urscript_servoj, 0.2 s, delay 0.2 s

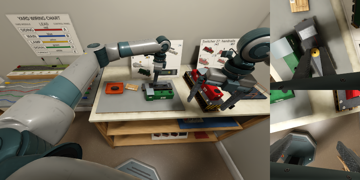R joints 100 44 -84 124 -77 97 -100, 486 -193 193, 0 0 -100, 0 -100 0, 128. L joints 87 19 -84 81 86 -94 158, 676 65 90, 0 0 -100, 99 11 0, 24. Torso joints 633. Camera 131 26 558, 65 23 -73, 33 -94 0
servoj([1.7386, 0.7736, -1.4648, 2.1568, -1.3479, 1.6886, -1.7383]) # right
rq_move(0) # right
servoj([1.5167, 0.3307, -1.4725, 1.4203, 1.5043, -1.6374, 2.7645]) # left
rq_move(207) # left
set_torso([0.633])

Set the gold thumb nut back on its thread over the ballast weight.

servoj([1.5221, 0.3296, -1.4845, 1.4139, 1.5131, -1.6300, 1.7777]) # left
rq_move(254) # left
